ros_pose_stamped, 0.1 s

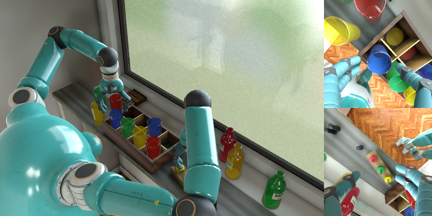R 349 -327 1127, 0 -2 -100, -75 66 -1, 69, tips 0 -44 146, 12 42 146, -12 43 146. L 337 120 1082, -1 -1 -100, 74 -67 0, 69, tips 0 44 146, 12 -42 146, -12 -43 147. Base. Camera -138 -776 1868, 49 61 -62, 77 -64 -1
right_pose: {position: {x: 0.3494, y: -0.3266, z: 1.1272}, orientation: {x: 0.410, y: -0.912, z: 0.007, w: 0.005}}
right_gripper: {position: 0.0693}
right_thumb: {thumb_x: 0.0000, thumb_y: -0.0439, thumb_z: 0.1456}
right_index: {index_x: 0.0115, index_y: 0.0425, index_z: 0.1464}
right_middle: {middle_x: -0.0115, middle_y: 0.0425, middle_z: 0.1464}
left_pose: {position: {x: 0.3372, y: 0.1196, z: 1.0822}, orientation: {x: 0.915, y: 0.404, z: -0.006, w: 0.003}}
left_gripper: {position: 0.0689}
left_thumb: {thumb_x: 0.0000, thumb_y: 0.0437, thumb_z: 0.1457}
left_index: {index_x: 0.0115, index_y: -0.0419, index_z: 0.1465}
left_middle: {middle_x: -0.0115, middle_y: -0.0427, middle_z: 0.1468}
base: {forward: 0.0000, left: 0.0000, turn_left: 0.000}

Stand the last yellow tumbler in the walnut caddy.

right_pose: {position: {x: 0.3495, y: -0.3264, z: 1.1270}, orientation: {x: 0.410, y: -0.912, z: 0.007, w: 0.005}}
right_gripper: {position: 0.0697}
right_thumb: {thumb_x: 0.0000, thumb_y: -0.0441, thumb_z: 0.1456}
right_index: {index_x: 0.0115, index_y: 0.0422, index_z: 0.1464}
right_middle: {middle_x: -0.0115, middle_y: 0.0423, middle_z: 0.1464}
left_pose: {position: {x: 0.3317, y: 0.1435, z: 1.0992}, orientation: {x: 0.928, y: 0.372, z: -0.006, w: 0.002}}
left_gripper: {position: 0.0699}
left_thumb: {thumb_x: 0.0000, thumb_y: 0.0442, thumb_z: 0.1457}
left_index: {index_x: 0.0115, index_y: -0.0423, index_z: 0.1464}
left_middle: {middle_x: -0.0115, middle_y: -0.0433, middle_z: 0.1468}
base: {forward: -0.0002, left: -0.0002, turn_left: 0.000}
